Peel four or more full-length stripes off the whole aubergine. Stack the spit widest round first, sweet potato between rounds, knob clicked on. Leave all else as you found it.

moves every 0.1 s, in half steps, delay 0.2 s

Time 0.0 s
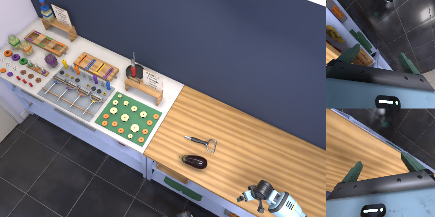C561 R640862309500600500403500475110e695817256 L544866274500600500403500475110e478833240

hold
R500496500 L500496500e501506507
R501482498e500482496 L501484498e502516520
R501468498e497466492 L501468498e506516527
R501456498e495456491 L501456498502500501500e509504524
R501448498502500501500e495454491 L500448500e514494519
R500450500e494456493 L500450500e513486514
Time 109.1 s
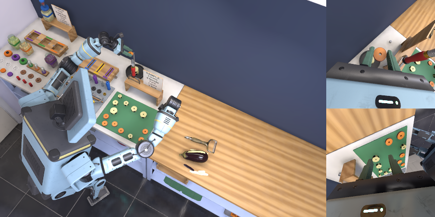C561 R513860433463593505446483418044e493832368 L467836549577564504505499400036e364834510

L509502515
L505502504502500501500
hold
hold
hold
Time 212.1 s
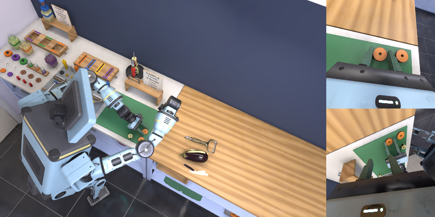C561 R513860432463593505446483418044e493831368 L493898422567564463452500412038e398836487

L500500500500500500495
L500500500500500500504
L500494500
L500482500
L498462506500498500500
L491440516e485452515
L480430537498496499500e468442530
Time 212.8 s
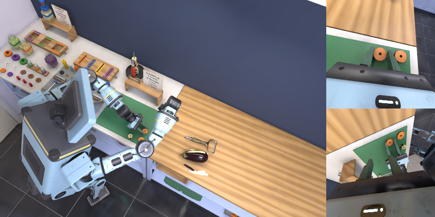C561 R513860432463593505446483418044e493831368 L493894422567564463452500412036e398833488

L465436561500492500500e449446543
L456446577500490500500e438454547
L454446582500488500500
L454446582499488502500
L454446582499488502500e425460537
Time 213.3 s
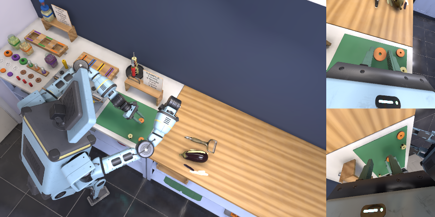C561 R513860433463593505446483418044e493831368 L483877439570564469460500409036e384819499

L455448583500486500500e426462531
Re499504502 L455448583500486500500e424466526
L456448581500488500500e422472523
L454450582499488502500e424482519
L455442583500486500500e424480515
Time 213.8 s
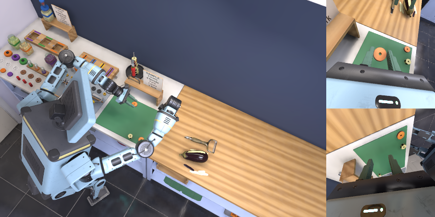C561 R512861432463593504446482418044e493832368 L471863463573564478471499404036e363810508

L454448582500486500500e425484511
L454446581500488500500
L454450582500488500500
L455448583500486500500
L455448583500486500500
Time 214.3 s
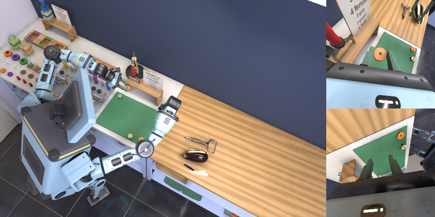C561 R513860432463593505446483418044e493832368 L459847486576564487483499401036e342807512

L458450587500486500500
L465454592502486501500e462496497
L480460598502486501500
L495468602500486500500
L512482603500488500500
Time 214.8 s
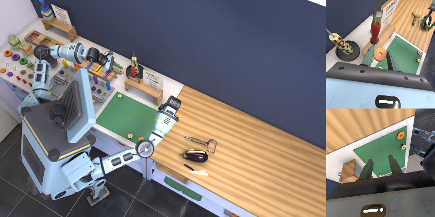C561 R512860432463593505446483418044e493832368 L450834511577564497496500400036e330808512

L529494604500490500500
L543506597500490500500
L554514593
L557516585502496501500
L554516578
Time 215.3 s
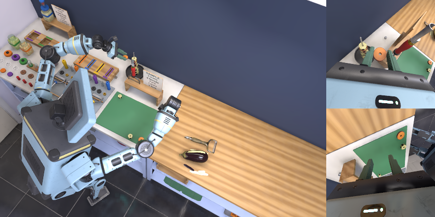C561 R513860432463593505446483418044e493832368 L459833538577564503505499400036e344811512

L542514559
L527510538
L515504520
hold
L502500501
